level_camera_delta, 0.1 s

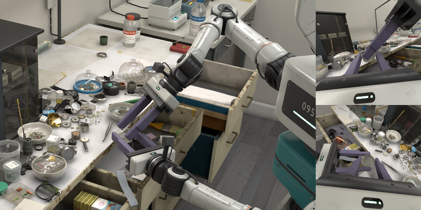R -28 769 1315, -65 71 -29, -41 0 91, 52. L -30 783 1312, -54 0 84, 84 0 54, 53. Camera 850, 4 46 89, 100 -8 0

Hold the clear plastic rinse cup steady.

R500499500500500500497 L501500501500500500497
